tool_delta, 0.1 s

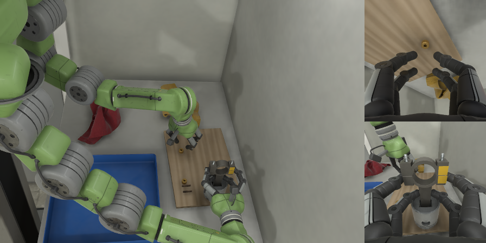R 209 889 670, -9 9 99, 100 0 9, 67, tips 19 -42 146, 18 41 146, -18 17 146, -18 -17 146. L 108 949 859, 16 95 27, -86 0 51, 28, tips 18 22 147, 18 -22 146, -18 -23 147, -18 23 147. Base. Camera 1011, 7 71 70, 99 -10 0

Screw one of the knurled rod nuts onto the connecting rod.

R495499500500499500485t500529493i500457486m500465481r500536480 L501500502500500500501t500500500i500500500m500500500r500500500
